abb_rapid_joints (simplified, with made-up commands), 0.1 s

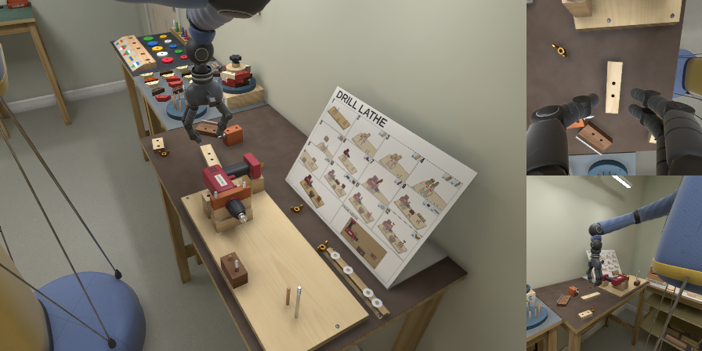R joints 85 37 -112 113 -69 -13 -5, 628 -160 119, 0 0 -100, -98 18 0, 50, tips 0 -37 176, 15 36 178, -15 36 178. Torso joints 937. Base. Camera 244 -1098 749, 41 66 -63, 85 -53 0
MoveAbsJ [85.0,36.6,-111.7,113.2,-69.0,-13.4,-4.7], v10, fine, tool0;
g_MoveTo 50.1;
Set_thumb [0.0,-37.1,176.4];
Set_index [15.2,35.6,177.8];
Set_middle [-15.2,35.5,178.1];
Set_torso [937.0];
Set_base [0.0,0.0,0.0];

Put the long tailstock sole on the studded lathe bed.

MoveAbsJ [82.0,35.1,-112.5,110.2,-66.4,-15.8,-6.4], v300, fine, tool0;
g_MoveTo 50.0;
Set_thumb [0.0,-37.2,176.4];
Set_index [15.2,35.8,177.8];
Set_middle [-15.2,35.7,178.1];
